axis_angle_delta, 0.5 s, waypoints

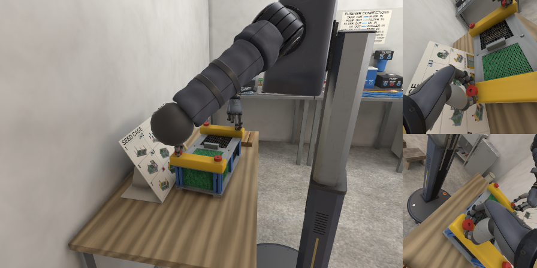R 315 -235 180, 0 -1 -100, -40 92 0, 21, tips 12 28 124, 24 65 125, 6 64 124, -11 42 57, -22 42 52. L 445 122 180, 0 1 -100, -48 88 0, 22, tips 17 -27 124, 24 -65 125, 5 -64 124, -10 -42 57, -22 -42 52. Base. Camera -69 875 647, 43 -81 -40, -89 -46 -3

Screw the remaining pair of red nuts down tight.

right position: 0.0 0.1 0.0; rotation: 0.00 0.00 -1.00 39.0; gripper: 0.6; thumb: 1.0 3.6 -1.6; index: -0.3 -1.7 -0.6; middle: 0.0 -1.4 -0.7; ring: 0.0 0.1 -0.1; little: 0.0 0.0 -0.1
left position: 0.0 -0.1 0.1; rotation: -0.01 0.00 -1.00 39.1; gripper: 0.6; thumb: 0.1 -3.5 -1.5; index: -0.3 1.8 -0.6; middle: 0.0 1.4 -0.6; ring: 0.0 -0.1 -0.1; little: 0.0 0.0 0.0
base: 0.0 0.0 0.0
